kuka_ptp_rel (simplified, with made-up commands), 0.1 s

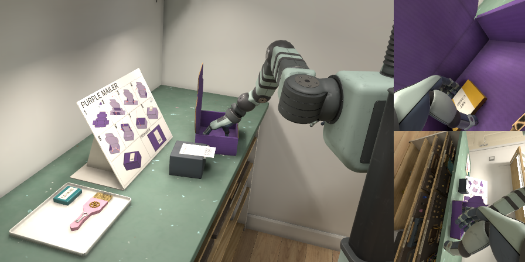R joints 127 -1 -3 113 -53 7 -114, 482 -35 136, 56 23 -80, -28 96 8, 39, tips 13 13 104, 18 65 105, 4 65 105, -11 66 102. L joints 103 -6 -2 72 36 -23 68, 570 318 15, 0 0 -100, -19 -98 0, 57, tips 12 -4 104, 17 -73 106, 3 -74 105, -11 -74 102. Torso joints 743. Base. Camera -840 595 699, 90 -13 -41, -11 -99 7

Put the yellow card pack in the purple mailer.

R: GRIP(39.8)
L: GRIP(75.2)
L: SET_thumb({thumb_x -0.1, thumb_y -1.6, thumb_z 0.8})
L: SET_index({index_x 1.0, index_y -2.3, index_z 0.1})
L: SET_middle({middle_x 0.0, middle_y -2.0, middle_z 0.0})
L: SET_ring({ring_x 0.0, ring_y 1.2, ring_z 0.1})
